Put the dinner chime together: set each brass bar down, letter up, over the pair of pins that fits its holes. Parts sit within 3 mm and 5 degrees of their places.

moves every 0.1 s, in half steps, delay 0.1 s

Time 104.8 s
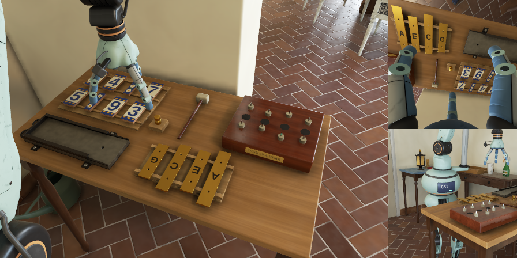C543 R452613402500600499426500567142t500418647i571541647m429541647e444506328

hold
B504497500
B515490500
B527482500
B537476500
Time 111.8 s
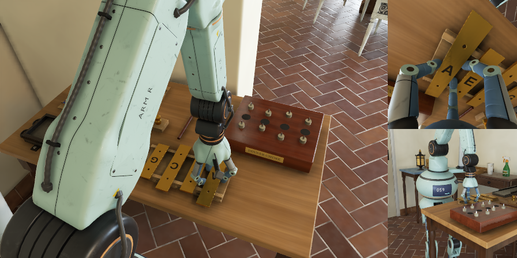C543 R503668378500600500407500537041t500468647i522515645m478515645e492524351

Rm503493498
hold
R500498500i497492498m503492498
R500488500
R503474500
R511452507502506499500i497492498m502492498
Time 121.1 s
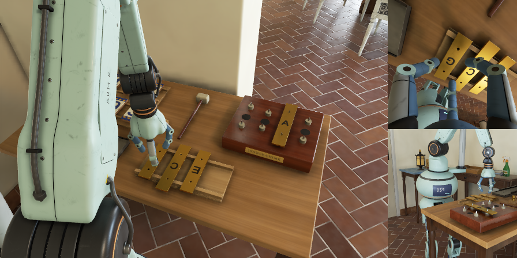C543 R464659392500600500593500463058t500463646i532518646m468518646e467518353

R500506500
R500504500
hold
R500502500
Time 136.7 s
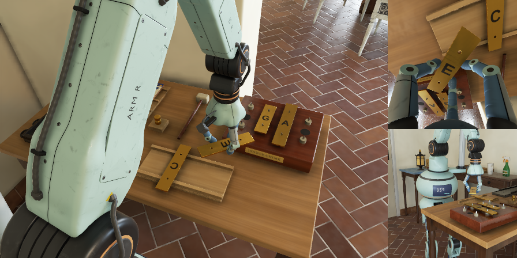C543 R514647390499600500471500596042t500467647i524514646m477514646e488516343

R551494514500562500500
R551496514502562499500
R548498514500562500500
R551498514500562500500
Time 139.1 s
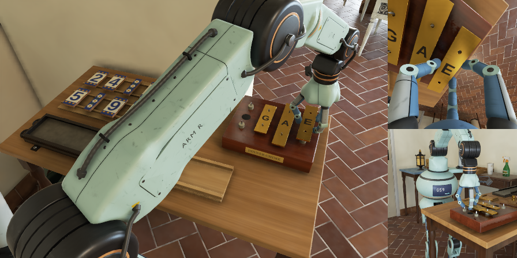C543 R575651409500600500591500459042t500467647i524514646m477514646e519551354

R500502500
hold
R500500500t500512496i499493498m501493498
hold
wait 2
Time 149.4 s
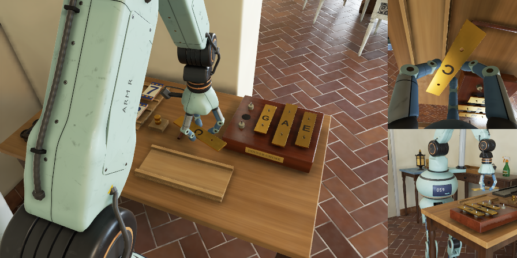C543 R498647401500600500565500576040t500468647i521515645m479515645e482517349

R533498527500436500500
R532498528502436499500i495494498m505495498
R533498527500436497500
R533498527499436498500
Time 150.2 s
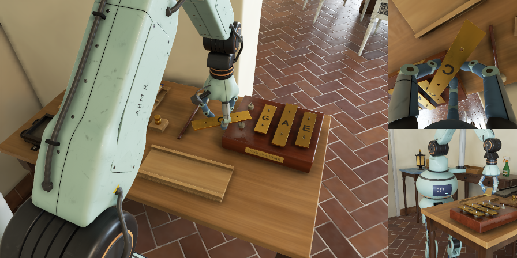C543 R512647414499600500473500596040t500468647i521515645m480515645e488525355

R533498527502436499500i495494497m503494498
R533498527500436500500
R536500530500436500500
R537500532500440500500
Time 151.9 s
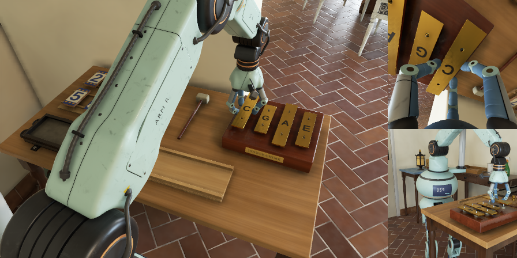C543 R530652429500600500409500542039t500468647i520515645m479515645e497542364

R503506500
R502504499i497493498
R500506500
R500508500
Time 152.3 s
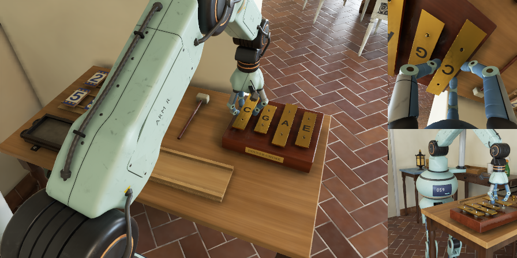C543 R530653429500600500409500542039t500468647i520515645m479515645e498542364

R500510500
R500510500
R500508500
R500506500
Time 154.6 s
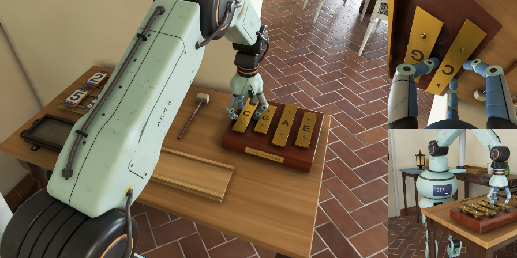C543 R530657429500600500409500542053t500462646i527518645m473518645e498545365

R500496500t500502500
R500486500
R499470498
R499446498
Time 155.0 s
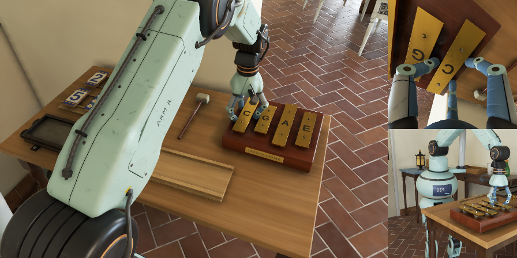C543 R530656429500600500409500542057t500463647i532518646m469519646e498544365

R493426488t500490500i509505500m491504500
R483416467t500487500i512507500m487506500
R473416449
R467430439t500494500
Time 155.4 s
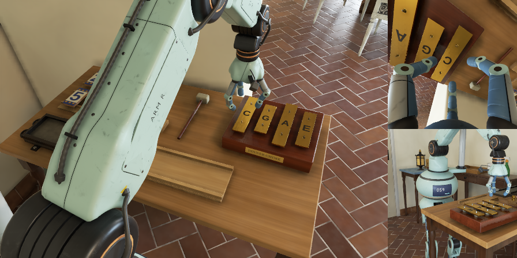C543 R529641426500600500409500542072t500455647i538522646m463522646e495533359

R467450439
R472466445
R479478460
R487486475
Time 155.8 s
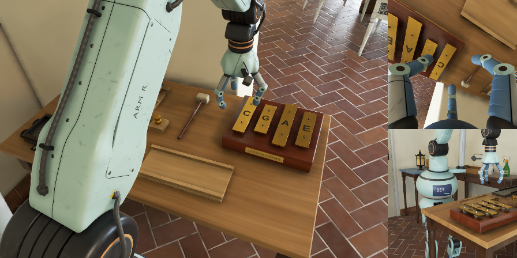C543 R522629413500600501409500542084t500450647i543525646m456525646e489519347

R491492486
hold
hold
hold
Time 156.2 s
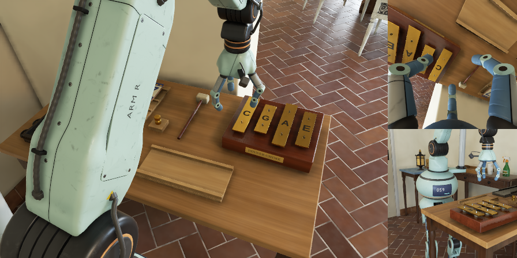C543 R520627409500600500409500542085t500450647i543525646m456525646e487516344

hold
hold
hold
hold
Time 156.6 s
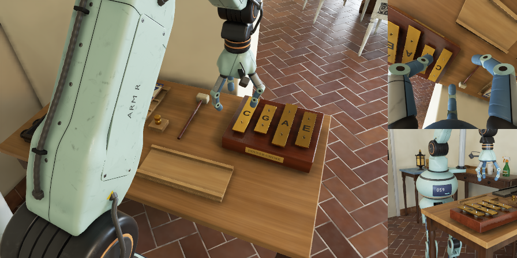C543 R520627409500600500409500542085t500450647i543525646m456525646e487516344

hold
hold
hold
hold
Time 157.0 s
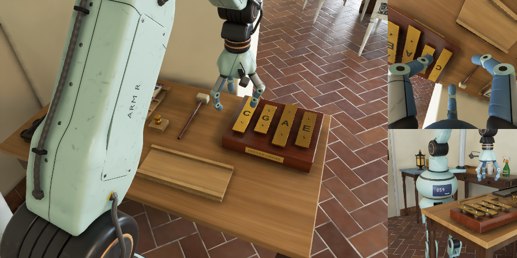C543 R520627409500600500409500542085t500450647i543525646m456525646e487516344

done
